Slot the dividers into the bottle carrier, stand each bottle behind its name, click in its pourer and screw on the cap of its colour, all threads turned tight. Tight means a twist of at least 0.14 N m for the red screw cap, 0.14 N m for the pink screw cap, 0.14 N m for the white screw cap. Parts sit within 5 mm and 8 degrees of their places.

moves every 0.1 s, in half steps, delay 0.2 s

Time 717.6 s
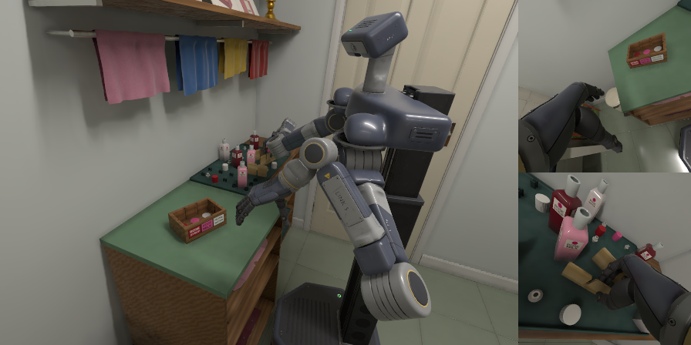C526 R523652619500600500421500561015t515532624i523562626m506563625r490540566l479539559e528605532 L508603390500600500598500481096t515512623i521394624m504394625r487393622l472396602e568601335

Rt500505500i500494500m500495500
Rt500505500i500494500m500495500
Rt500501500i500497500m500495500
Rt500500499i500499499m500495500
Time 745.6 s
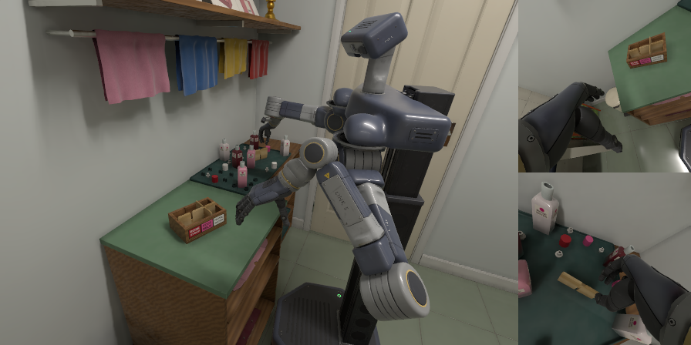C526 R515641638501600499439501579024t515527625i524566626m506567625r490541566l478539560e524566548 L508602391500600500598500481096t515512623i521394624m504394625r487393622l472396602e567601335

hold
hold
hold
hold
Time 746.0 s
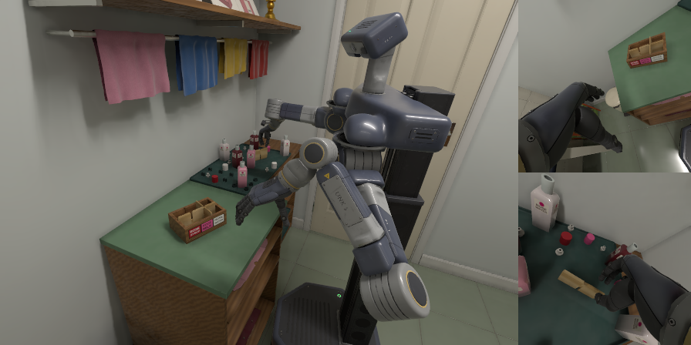C526 R515642638500600500439500579024t515527625i524566626m506567625r490541566l478539560e524567547 L508602390500600500598500481096t515512623i521394624m504394625r487393622l472396602e567601335

R500498497
hold
hold
hold
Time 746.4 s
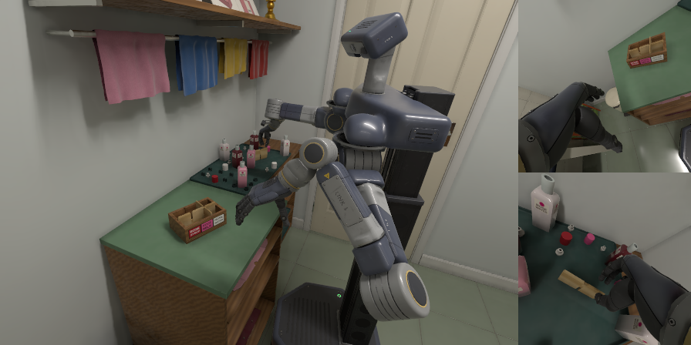C526 R515642638500600500438500579024t515527625i524566626m506567625r490541566l478539560e523567547 L508602390500600500598500481096t515512623i521394624m504394625r487393622l472396602e567601335

R501518498
R501536498
R501544498e506522505
R500540500502502501500e507520508
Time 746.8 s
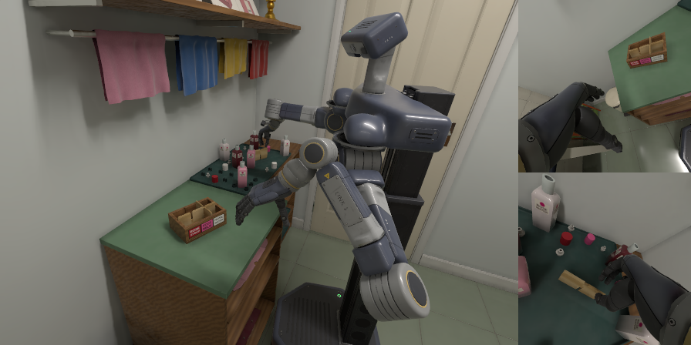C526 R515645637501600500438501579024t515527625i524566626m506567625r490541566l478539560e524569548 L508602390500600500598500481096t515512623i521394624m504394625r487393622l472396602e567601335

R501526498e503512503
hold
hold
hold
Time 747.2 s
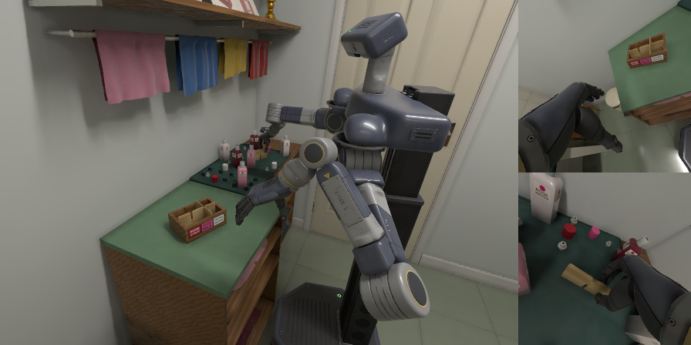C526 R515652638500600500439500579024t515527625i524566626m506567625r490541566l478539560e525572548 L508602391500600500598500481096t515512623i521394624m504394625r487393622l472396602e567601335

Rt500505500i500495500m500496500
Rt500506500i500494500m500495500
Ri500494500m500495500
Rt500505500i500494500m500495500
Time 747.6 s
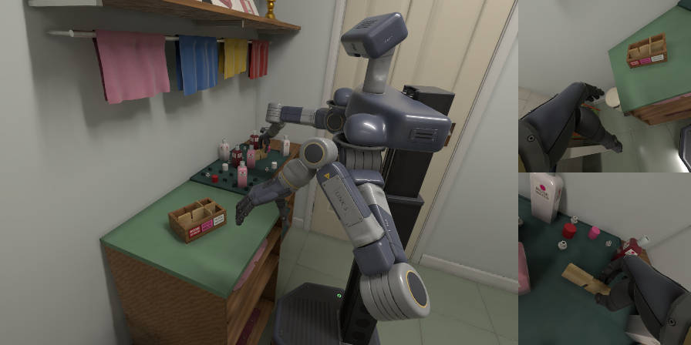C526 R515652638500600500439500579020t515529625i524564626m506565625r490541566l478539560e525572548 L508602390500600500598500481096t515512623i521394624m504394625r487393622l472396602e567601335

Rt500505500i500494500m500495500
Rt500505500i500494500m500495500
Rt500505500i500494500m500495500
Ri500497500m500495500
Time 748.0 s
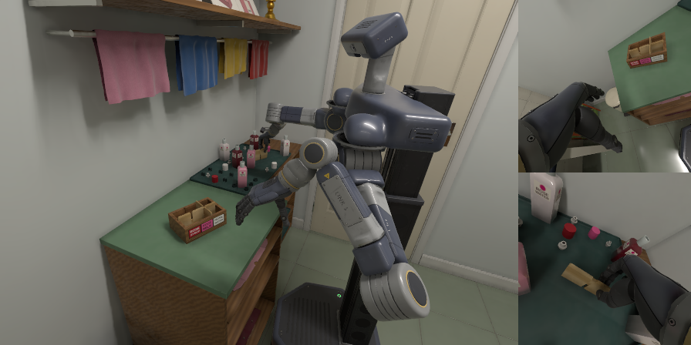C526 R515652638500600500439500579007t515536625i524556626m506558625r490541566l478539560e525572548 L508602390500600500598500481096t515512623i521394624m504394625r487393622l472396602e567601335

Rt500500499i500499499m500495500
Rt501513495i498492497m500495497l501500499
Rt504534483i495482492m499487491r500500497l501501498
Rt507549468i493473486m498479485l501500497
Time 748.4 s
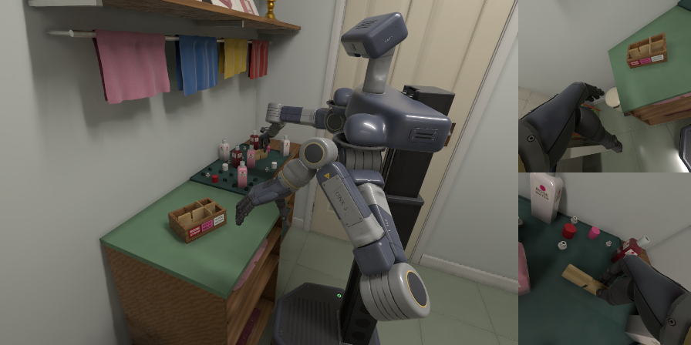C526 R515652638500600500439500579003t515535625i524554626m506554626r490541566l478539560e525572548 L508602390500600500598500481096t515512623i521394624m504394625r487393622l472396602e567601335

R503494500t509551463i492471483m498476483r500500497l501500497
R503476500t509550464i493470483r500500497l500500497
R501452498500498500500r500500497
R497422495i492471483r500500497l500500498
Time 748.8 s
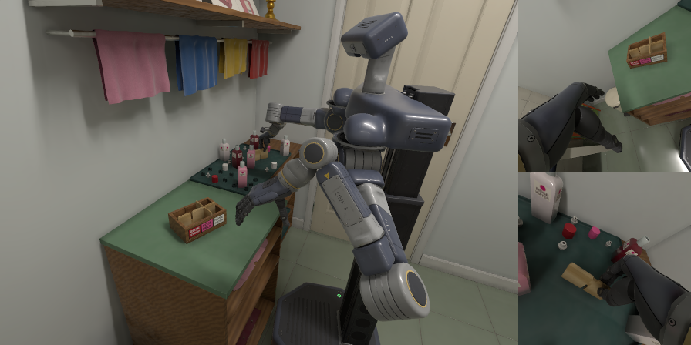C526 R515651638500600500439500579000t515539624i524553626m506553625r490541563l479539557e524571548 L508602390500600500598500481096t515512623i521394624m504394625r487393622l472396602e567601335

R498400490500498500500r500500497l501501498e487444484
R494392482500496500500e486434479
R491396472500492500500i492471483r500501497l500501498e485440470
R484404459500488500500e483448461
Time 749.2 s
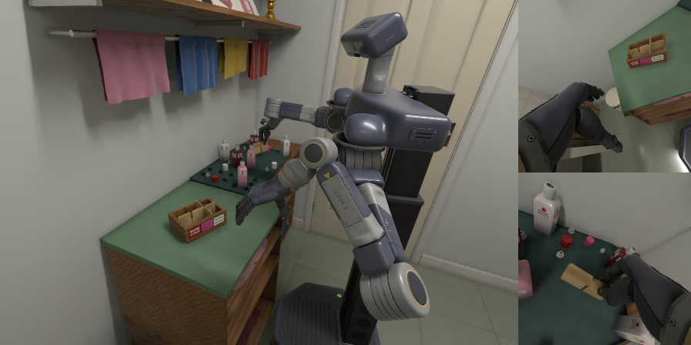C526 R514633636500600501438499578000t515539624i524553626m506553625r490540559l479540554e521559544 L508602391500600500598500481096t515512623i521394624m504394625r487393622l472396602e567601335

R477412446500486500500e482448452
R468432428498480499500r499501499l500501499e481452444
R463456416498476499500e482460437
R459480408499474502500e481472431
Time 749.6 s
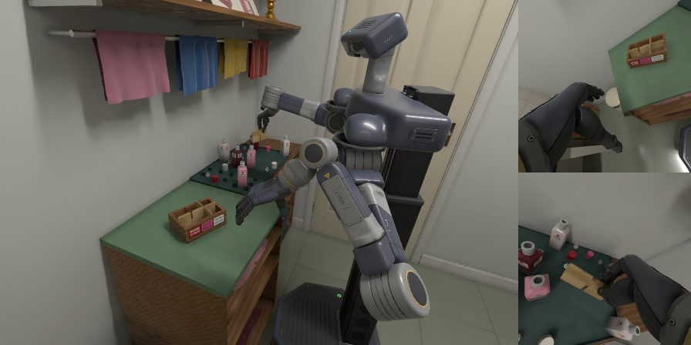C526 R510613626500600501431499572000t515539624i524553626m506553625r490541557l479541552e517548533 L508602390500600500598500481096t515512623i521394624m504394625r487393622l472396602e567601335

R457498404499474502500e483482429
R457506404499472502500e485486429
R458508402500472503500e490488430
R457506404500472503500e494488428
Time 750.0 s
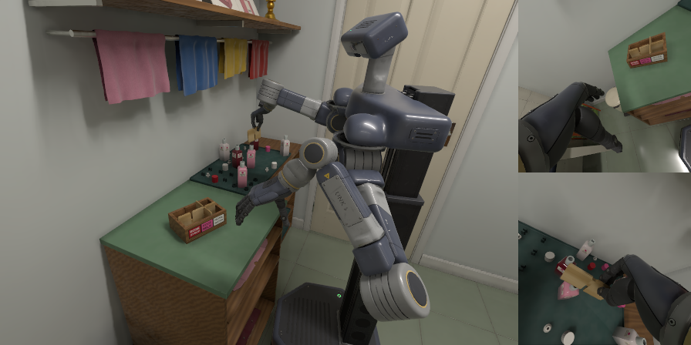C526 R500610606500600501418499557000t515539624i524553626m506553625r490542556l478541551e514543518 L508603390500600500598500481096t515512623i521394624m504394625r487393622l472396602e567601335

R457508404502472501500e497492431
R457508404500474503500e501490432
R458508402499474502500e504490434
R457508404499472502500e506496438
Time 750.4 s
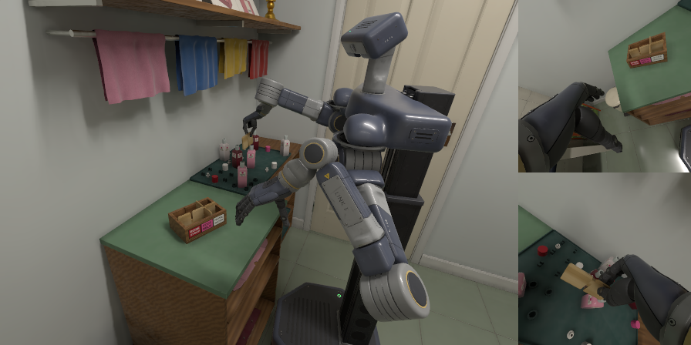C526 R490612584498600502408497538000t515539624i524553626m506553625r490542556l478541551e513540502 L508602390500600500598500481096t515512623i521394624m504394625r487393622l472396602e567601335

R459508405500472503500e509496438
R459508405500474503500e513496439
R457506404500474503500e515496443
R457506404499472502500e516498446
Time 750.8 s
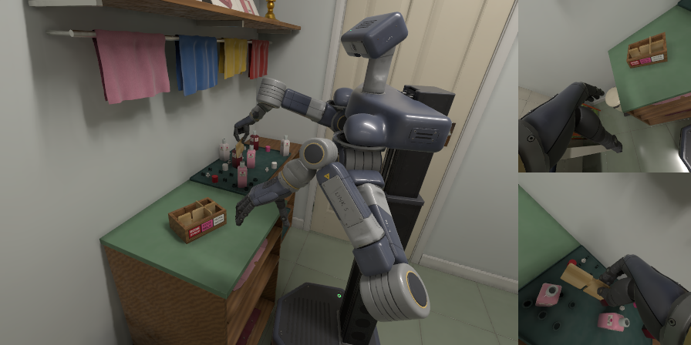C526 R481614562496600502402495518000t515539624i524553626m506553625r490542556l478541551e515539487 L508603390500600500598500481096t515512623i521394624m504394625r487393622l472396602e567601335

R459508405499472502500
R459508405500472503500e514528442
R459508405499474504500
R457508404497474503500
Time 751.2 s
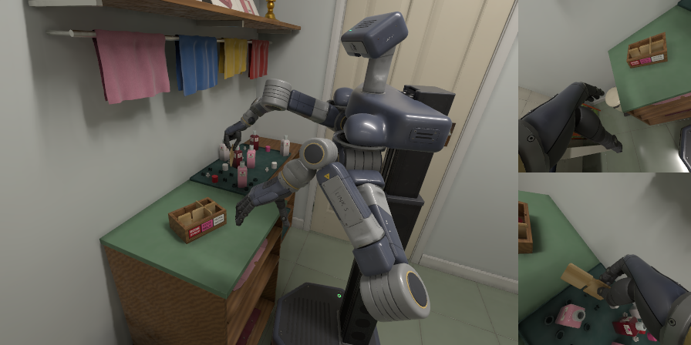C526 R471615541494600501400494497000t515539624i524553626m506553625r490542556l478541551e519541474 L508603390500600500598500481096t515512623i521394624m504394625r487393622l472396602e567601335

R457506406497472503500e514524460
R457508406499472502500e514532460
R457508406500474503500
R459506405499474504500
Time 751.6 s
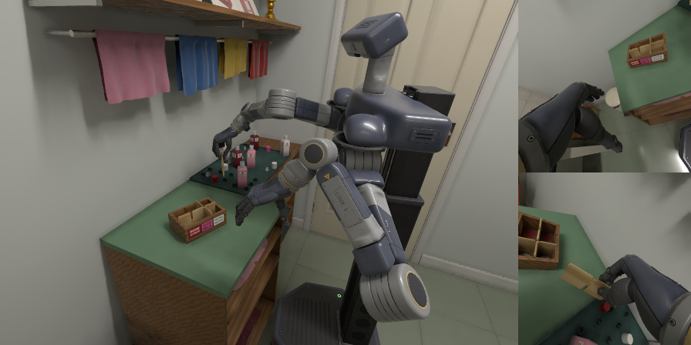C526 R461617519492600499403492476000t515539624i524553626m506553625r490542556l478541551e523547464 L508603390500600500598500481096t515512623i521394624m504394625r487393622l472396602e567601335

R459506405497472503500e511510480
R459508405497472503500e507508488
R457508406499474502500e506510489
R457510406499474502500e501520493
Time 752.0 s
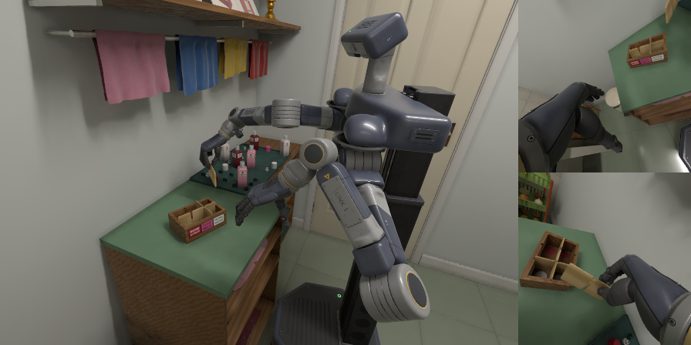C526 R451619497491600496410490457000t515539624i524553626m506553625r490542556l478541551e526550459 L508603390500600500598500481096t515512623i521394624m504394625r487393622l472396602e567601335

R457512406499472502500e496522499
R459524410499474502500e491528505
R463534419499478502500t509549465i491470482r500501499e487536510
R477540443499484502500e490532510
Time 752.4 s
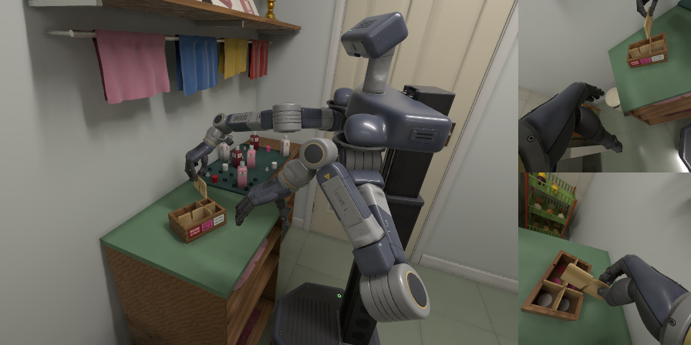C526 R440623473492599494423490437000t515539624i524553626m506553625r490542556l478541551e525554458 L508603390500600500598500481096t515512623i521394624m504394625r487393622l472396602e567601335

R488538470499490502500
R498524490
hold
R503498503
